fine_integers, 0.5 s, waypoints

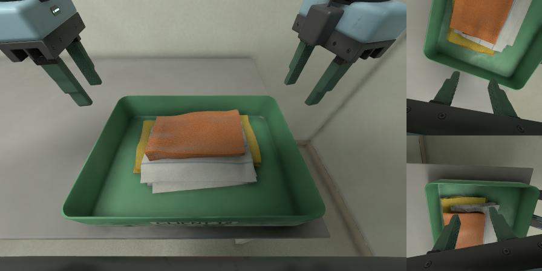R 463 -176 214, 1 0 -100, -96 -27 -1, 51. L 460 203 215, 0 -1 -100, -99 -15 0, 51. Base. Head 0 52. Camera 228 0 373, 62 0 -78, 0 -100 0
46287,-17622,21449,-24970,18984,-134,5099,45956,20343,21509,23768,-20445,148,5094,0,0,0,9,9013

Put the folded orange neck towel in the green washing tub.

done
